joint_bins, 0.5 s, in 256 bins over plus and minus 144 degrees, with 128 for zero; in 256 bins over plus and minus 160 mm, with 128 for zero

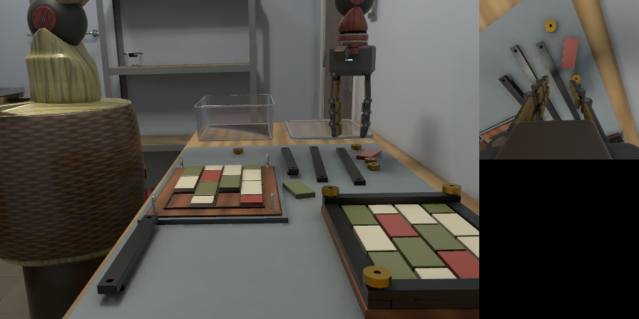R joints 23 32 25 75 0 47 -68, 649 -258 92, 0 -1 -100, 72 -69 0, 47. Torso joints 255. Camera 140 -1132 268, 26 93 -24, 96 -28 -3

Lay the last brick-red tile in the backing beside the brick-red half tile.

125 135 126 121 128 130 135 91 128
